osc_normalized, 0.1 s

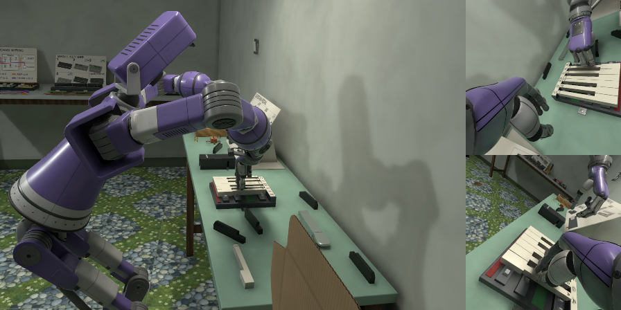R 477 -3 888, 0 3 -100, -1 100 3, 0, tips 15 40 125, 24 51 125, 7 51 126, -10 40 66. L 499 234 972, 0 0 -100, -76 65 0, 26, tips 15 -26 124, 24 -67 125, 6 -68 126, -10 -40 66. Base. Camera 191 -1229 1415, 19 93 -32, 98 -18 5

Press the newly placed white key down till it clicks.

[0.005, -0.001, -0.007, -0.013, 0.002, -0.004, 1.00, 0.003, 0.029, -0.011, -0.003, -0.015, -0.005, -0.003, -0.012, -0.008, 0.000, 0.000, -0.013, 0.000, 0.000, 0.000, 0.000, 0.000, 0.000, 0.44, 0.000, 0.000, 0.000, 0.000, 0.000, 0.000, 0.000, 0.000, 0.000, 0.000, 0.000, 0.000, 0.000, 0.000, 0.000]
